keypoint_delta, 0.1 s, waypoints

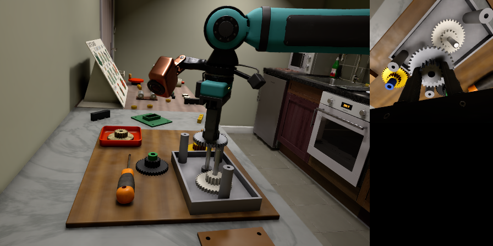R 81 206 562, 0 100 0, -33 0 -94, 34. Camera 334, 3 32 95, 100 -9 0

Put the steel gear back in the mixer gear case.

R501526500487499468510499532
